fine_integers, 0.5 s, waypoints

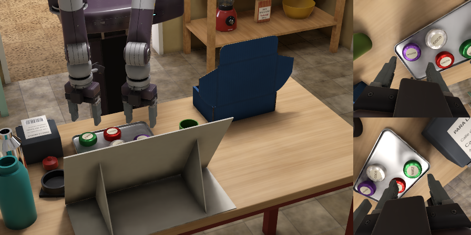R 417 -234 93, 0 0 -100, -65 -76 0, 67. L 493 -81 93, 0 -1 -100, -65 -76 0, 68. Base. Camera 1798 -442 963, -79 29 -54, 35 93 -2
41735,-23412,9346,29482,-10804,-65,6699,49265,-8089,9280,29401,-10901,55,6790,0,0,0

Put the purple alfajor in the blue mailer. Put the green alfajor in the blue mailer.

41710,-23634,4305,29478,-10803,-62,6699,49654,-7947,4238,29401,-10899,59,6790,-1,4,1
